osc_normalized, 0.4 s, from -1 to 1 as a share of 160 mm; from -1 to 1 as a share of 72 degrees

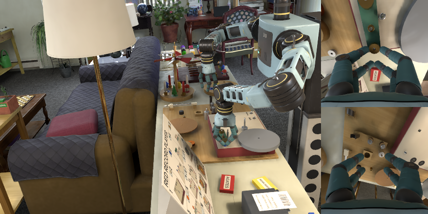R 341 -199 182, 0 0 -100, -35 94 0, 45, tips 18 -30 131, 19 31 131, -19 30 131, -19 -31 131. L 325 212 97, 0 0 -100, -99 16 0, 22, tips 19 18 131, 19 -19 131, -19 -8 128, -19 8 128. Base. Camera 513 1294 772, 5 -91 -42, -100 -2 -10

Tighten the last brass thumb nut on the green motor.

[0.000, 0.000, 0.000, 0.000, 0.000, 0.000, 0.20, 0.000, 0.000, 0.000, 0.000, 0.000, 0.000, 0.000, 0.000, 0.000, 0.000, 0.000, 0.000, -0.094, -0.042, -0.005, 0.001, 0.001, 0.682, 0.54, 0.000, 0.009, 0.000, 0.000, -0.006, 0.000, 0.000, -0.047, 0.013, 0.000, 0.047, 0.013, 0.000, 0.000, 0.000]
